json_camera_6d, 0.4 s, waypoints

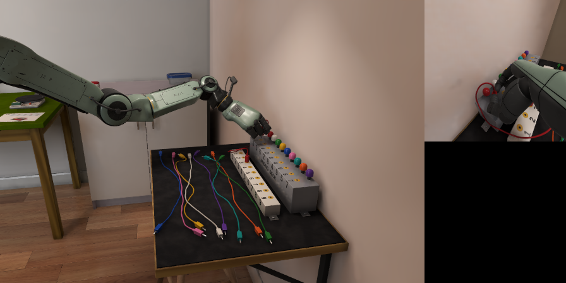R 183 -32 1189, 54 59 60, 55 29 -78, 0, tips 24 42 129, 25 67 131, 8 54 75, -14 52 66. Base. Camera 529, 0 -93 -38
{"arm": {"position": [0.183, -0.032, 1.189], "rotation": [0.640, -0.750, 0.164, 0.546, 0.294, -0.784], "gripper": 0.000, "thumb": [0.024, 0.042, 0.129], "index": [0.025, 0.067, 0.131], "middle": [0.008, 0.054, 0.075], "ring": [-0.014, 0.052, 0.066]}, "base": [0.000, 0.000, 0.000]}

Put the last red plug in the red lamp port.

{"arm": {"position": [0.183, -0.030, 1.189], "rotation": [0.651, -0.739, 0.172, 0.546, 0.300, -0.782], "gripper": 0.000, "thumb": [0.026, 0.051, 0.125], "index": [0.027, 0.059, 0.126], "middle": [0.008, 0.054, 0.075], "ring": [-0.014, 0.052, 0.067]}, "base": [0.000, 0.000, 0.000]}
